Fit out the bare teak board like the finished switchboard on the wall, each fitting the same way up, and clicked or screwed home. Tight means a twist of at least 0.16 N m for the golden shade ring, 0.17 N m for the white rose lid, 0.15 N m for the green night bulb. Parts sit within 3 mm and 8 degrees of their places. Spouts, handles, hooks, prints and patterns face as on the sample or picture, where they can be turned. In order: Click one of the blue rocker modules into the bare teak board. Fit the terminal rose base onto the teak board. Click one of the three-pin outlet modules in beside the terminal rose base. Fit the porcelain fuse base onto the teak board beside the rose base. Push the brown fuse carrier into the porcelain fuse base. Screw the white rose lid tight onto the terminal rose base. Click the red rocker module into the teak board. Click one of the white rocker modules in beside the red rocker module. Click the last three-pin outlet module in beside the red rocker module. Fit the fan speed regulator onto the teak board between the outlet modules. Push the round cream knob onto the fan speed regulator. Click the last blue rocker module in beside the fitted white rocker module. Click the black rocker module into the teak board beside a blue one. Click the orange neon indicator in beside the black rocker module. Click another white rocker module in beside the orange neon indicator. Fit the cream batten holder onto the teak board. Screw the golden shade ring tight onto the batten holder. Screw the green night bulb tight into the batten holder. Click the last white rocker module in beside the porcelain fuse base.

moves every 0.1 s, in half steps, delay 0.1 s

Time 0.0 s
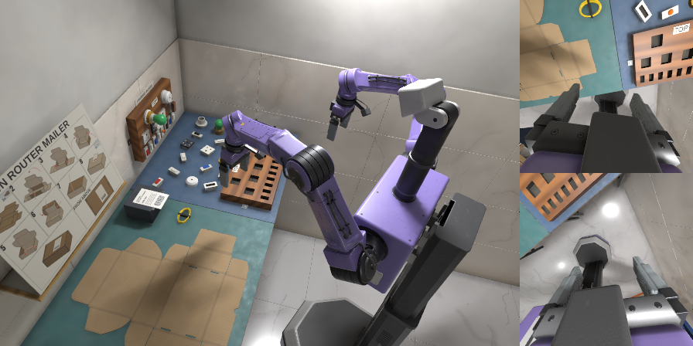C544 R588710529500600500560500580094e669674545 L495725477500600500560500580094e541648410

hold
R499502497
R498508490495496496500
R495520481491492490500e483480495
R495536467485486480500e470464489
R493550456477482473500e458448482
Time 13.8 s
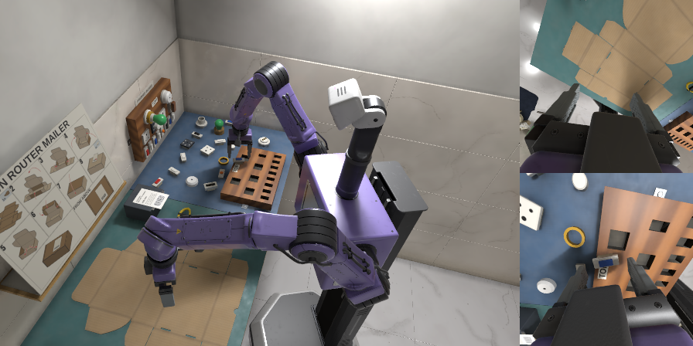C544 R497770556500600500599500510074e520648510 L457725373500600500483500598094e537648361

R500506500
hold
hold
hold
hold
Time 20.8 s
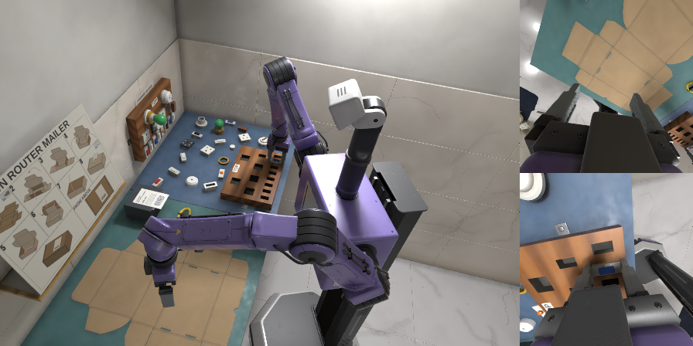C544 R539780561500600501597500476051e527650524 L457725373500600500483500598094e537648361

R500498500
hold
hold
hold
R500498500500500500510
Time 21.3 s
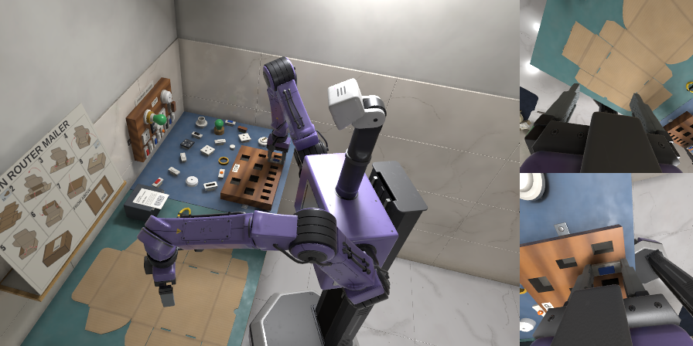C544 R539780561500600500597500476051e527650524 L457725373500600500483500598094e537648361

R500498500500500500505
hold
hold
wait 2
R499480502
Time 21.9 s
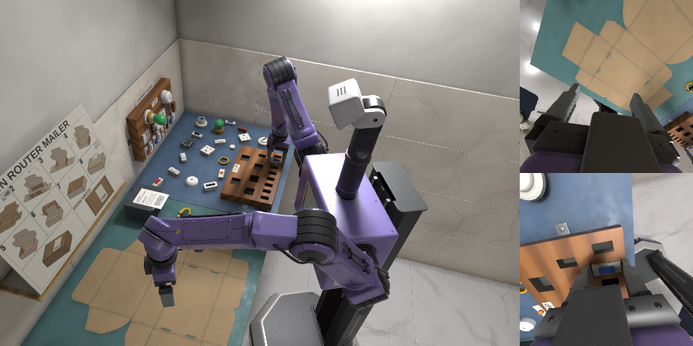C544 R539780561500600500597500476056e527650523 L457725373500600500483500598094e537648361

R497464507
R491462531
R483476560500500500524
R474490595
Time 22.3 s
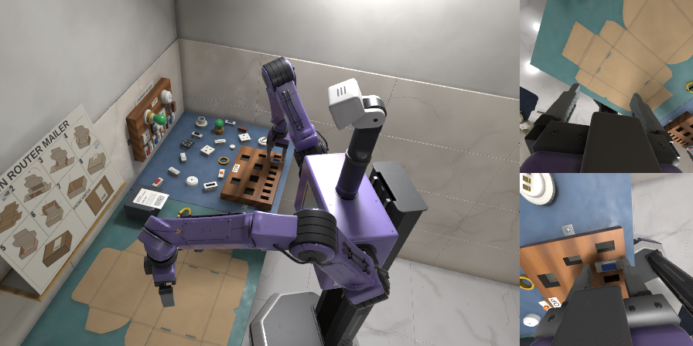C544 R538775563500600501597500476061e526649520 L457725373500600500483500598094e537648361

R467500621
R462502636
R459502639
R461500636
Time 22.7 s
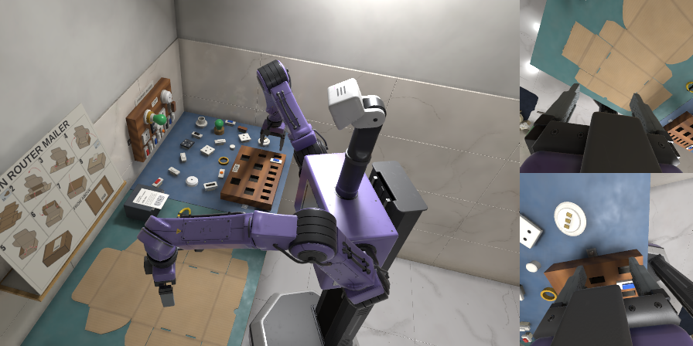C544 R533774582500600500597500476080e522655526 L457725373500600500483500598094e537648361

R463500624e493564560
R473502597e496554549
R482508566
R489518535
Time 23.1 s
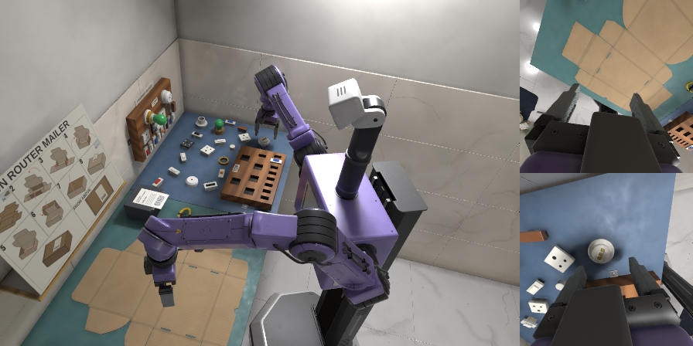C544 R527775601500600500597500476080e521665536 L457725373500600500483500598094e537648361

R494526515
R498526504
R500522500
R500514500
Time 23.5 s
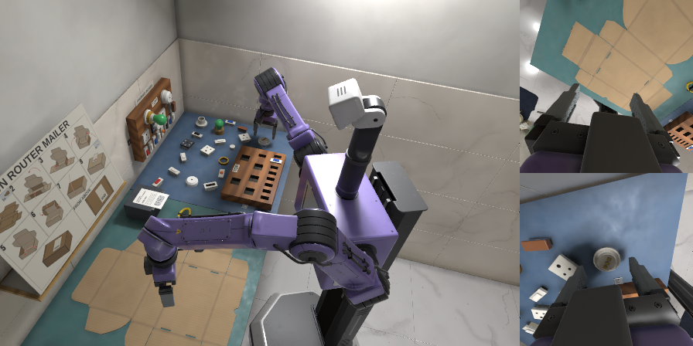C544 R526778604500600500597500476080e521669539 L457725373500600500483500598094e537648361

R500508500
hold
hold
hold
R501506498
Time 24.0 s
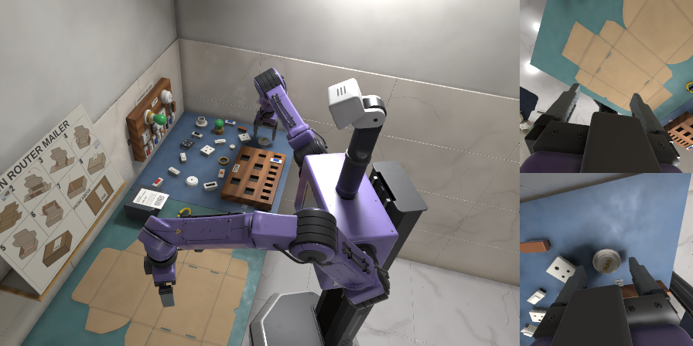C544 R526780604500600500597500476080e521670540 L457725373500600500483500598094e537648361

R501514498
R501526498
R501534498
R502534501
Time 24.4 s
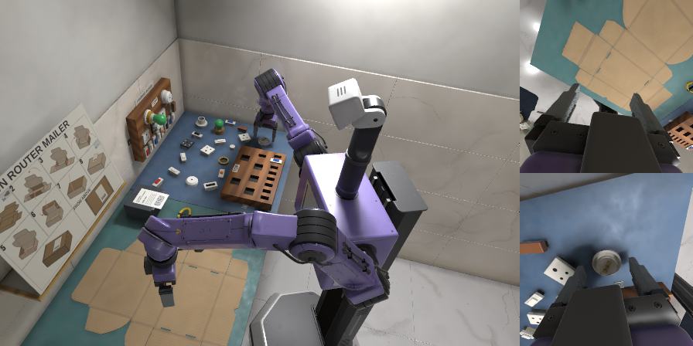C544 R526782604500600500597500476080e521671541 L457725373500600500483500598094e537648361

R500528500
hold
hold
hold
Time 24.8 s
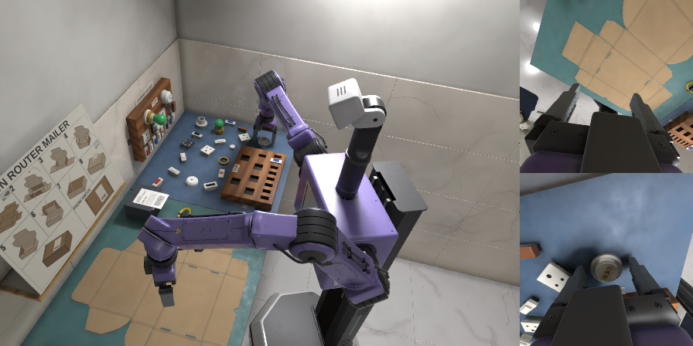C544 R526787604500600500597500476080e521674543 L457725373500600500483500598094e537648361

hold
R500500500500500500460
R500500500500500500460
R500500500500500500460
R500500500500500500490
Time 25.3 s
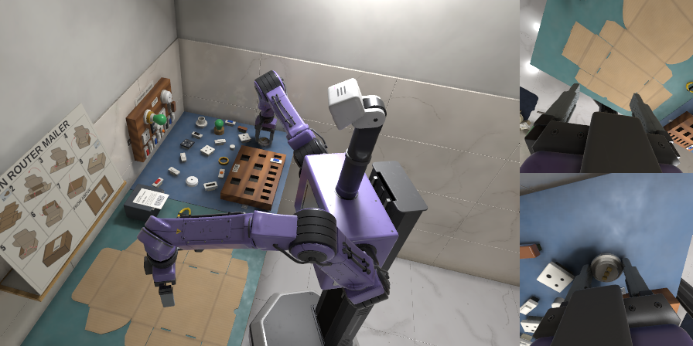C544 R526787604500600500597500476056e521674543 L457725373500600500483500598094e537648361

R500500500500500500490
R500500500500500500490
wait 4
R501488498500498500500
R498472495
R489446480500490500500
R477428457500482500500
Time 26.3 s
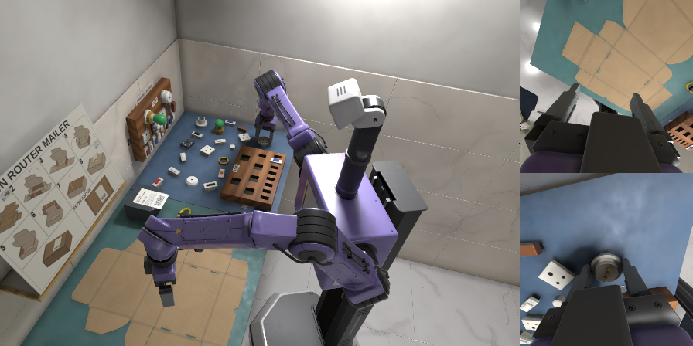C544 R526785603500600501597500477056e521673542 L457725374500600500483500598094e537648361

R461430430500470500500
R450444410498462499500
R442466398498456499500
R438484392498452499500
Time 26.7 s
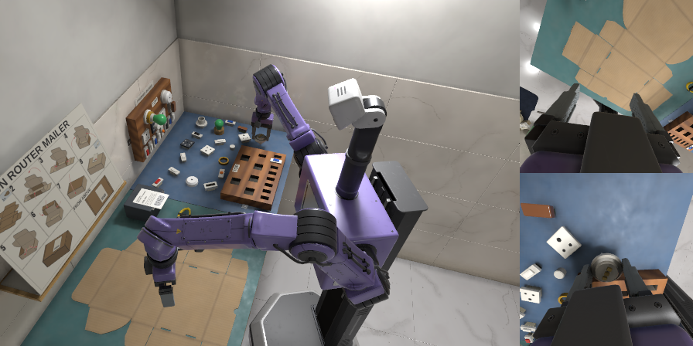C544 R520774593500600501600500493056e519663533 L457725373500600500483500598094e537648361

R436496391498452499500
R436500391498452499500e484468432
R444500399498456499500e486474437
R451500411500462500500
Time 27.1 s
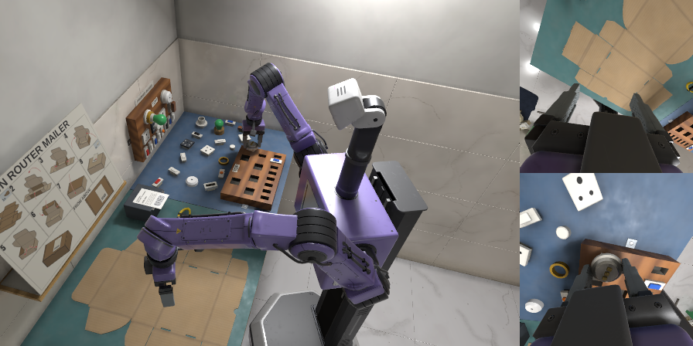C544 R510773576500600500598500519056e517656521 L457725373500600500483500598094e537648361

R466500437500472500500
R477502462
R490508483497492501500
R496512494
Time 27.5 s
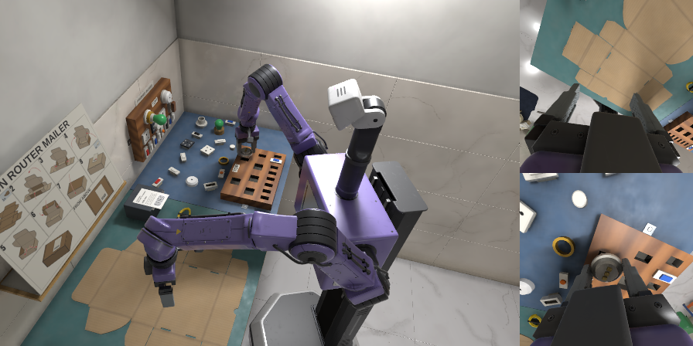C544 R504773565500600501594500534056e516653514 L457725373500600500483500598094e537648361

R498512499
R500510500
hold
hold
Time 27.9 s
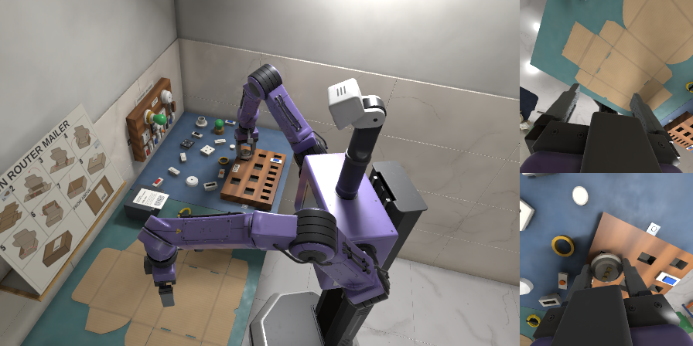C544 R504775565500600499594500534056e515654515 L457725373500600500483500598094e537648361

hold
R500500500
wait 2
R500502500
hold
R500504500
R500506500
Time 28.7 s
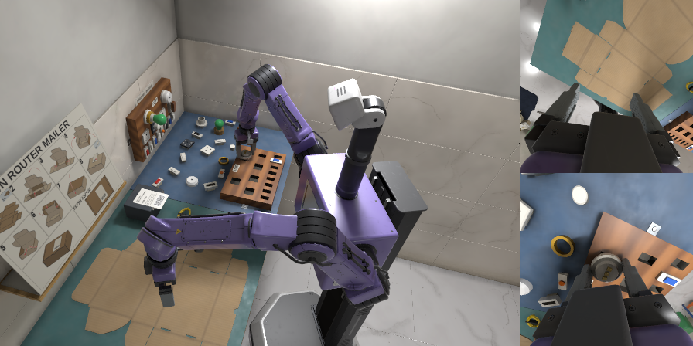C544 R504776565500600499594500534056e515654516 L457725373500600500483500598094e537648361

R501510498
R501510498
hold
hold
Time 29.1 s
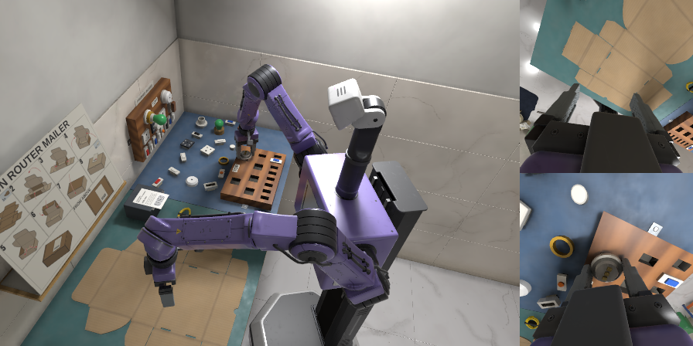C544 R504777565500600499594500534056e515655516 L457725373500600500483500598094e537648361

R500500500
R500500500
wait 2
R500508500
R500514500
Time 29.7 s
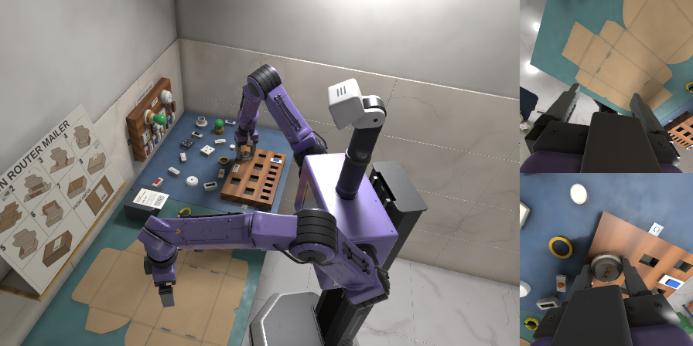C544 R504778565500600499594500534056e515655517 L457725373500600500483500598094e537648361

R500522500
R500524500
R500524500
R500526500
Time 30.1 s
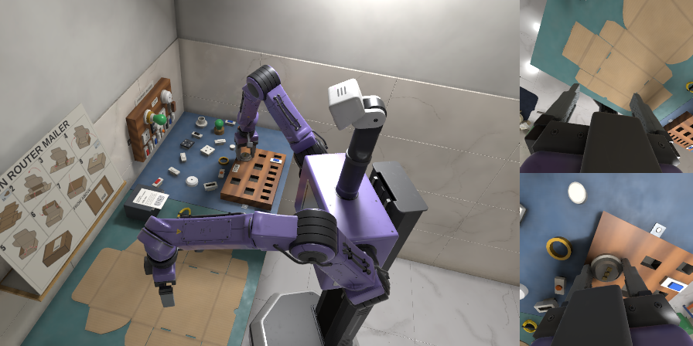C544 R504780565500600500594500534056e514656518 L457725373500600500483500598094e537648361

R500528500
R500526500
R501514498
R501506498
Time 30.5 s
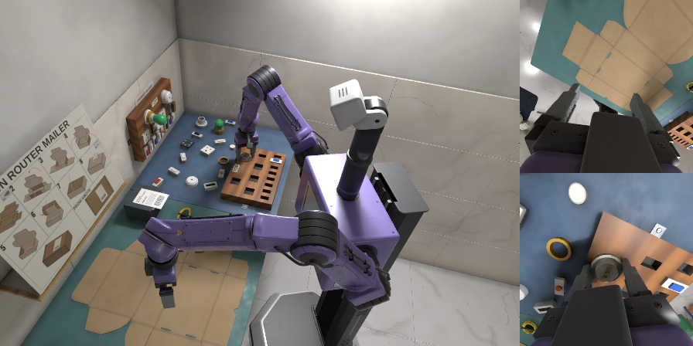C544 R504780565499600501594500534056e514657519 L457725373500600500483500598094e537648361

R501504498
R501502498
R501502498500500500500
hold
hold
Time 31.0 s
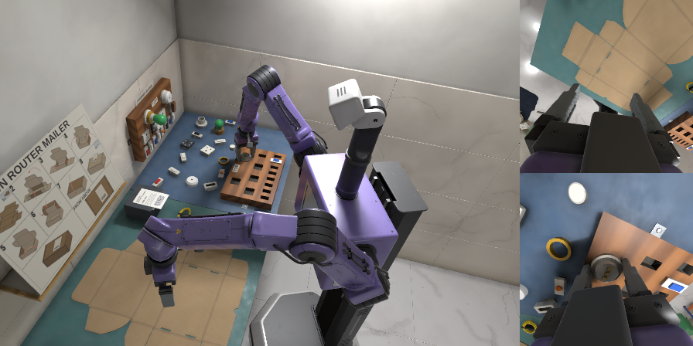C544 R504780565500600500594500534056e515656518 L457725373500600500483500598094e537648361

hold
R500500500
hold
R500498500
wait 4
R500498500500500500510
R500498500500500500509
hold
hold
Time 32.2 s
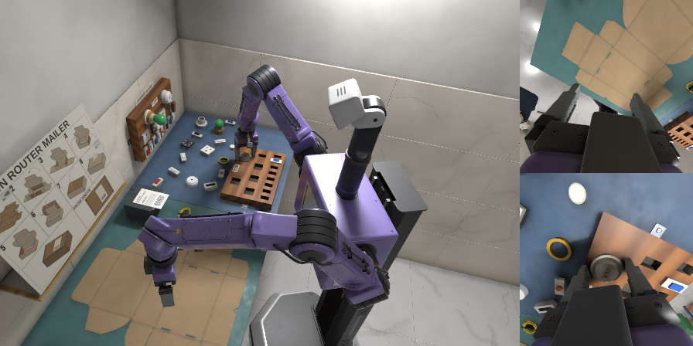C544 R504780565500600500594500534065e515656518 L457725373500600500483500598094e537648361

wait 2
R499480502
R500464509
R499462532
R500476561500500500507
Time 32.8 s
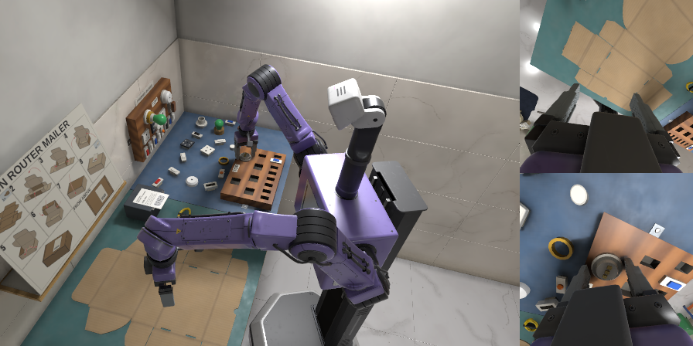C544 R504778566500600500594500534065e515655517 L457725373500600500483500598094e537648361

R497490597
R498500626500498500500
R498502641e498560575
R498502645
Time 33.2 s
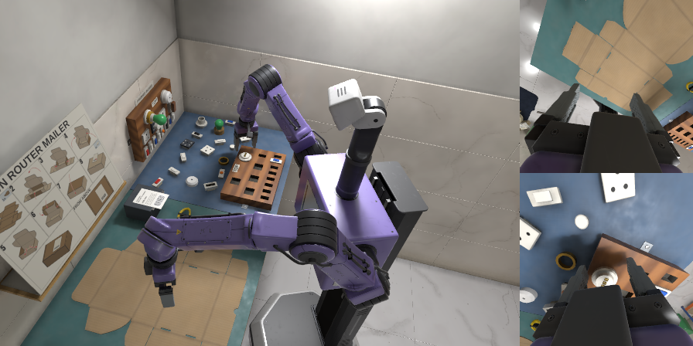C544 R503774578500600500594500535072e516658523 L457725373500600500483500598094e537648361

R498500639
R499500628503498499500
R499506598
R499512567
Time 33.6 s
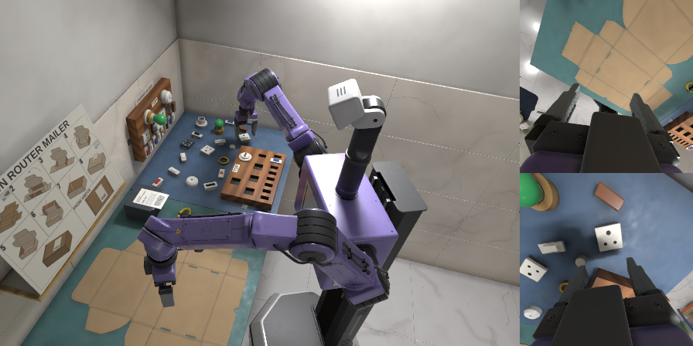C544 R503775598500600499594500535072e517669535 L457725373500600500483500598094e537648361

R498526534
R498534514
R499534502
R500526500
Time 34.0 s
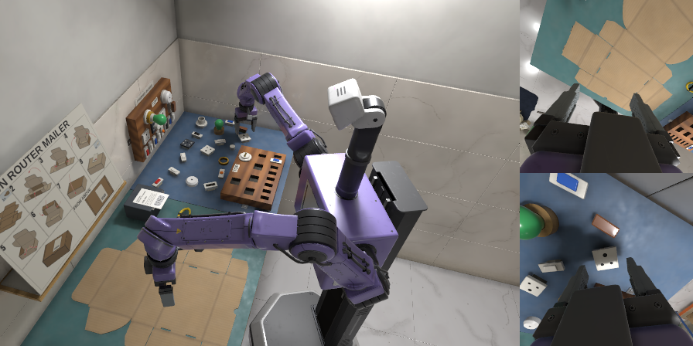C544 R503778609501600500593500536072e518676541 L457725373500600500483500598094e537648361

R500516500
R500508500
hold
hold
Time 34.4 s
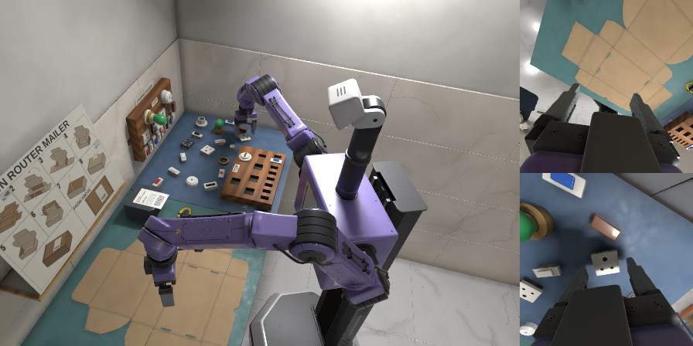C544 R503781609500600500593500536072e518678542 L457725373500600500483500598094e537648361

hold
R500504500
R501510498
R501518498499500502500
R501524498
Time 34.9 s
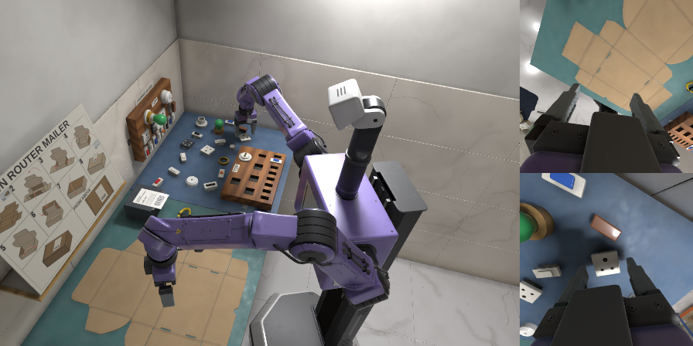C544 R503782609500600501593500536072e518678542 L457725373500600500483500598094e537648361

R500524500
R500520500
hold
hold
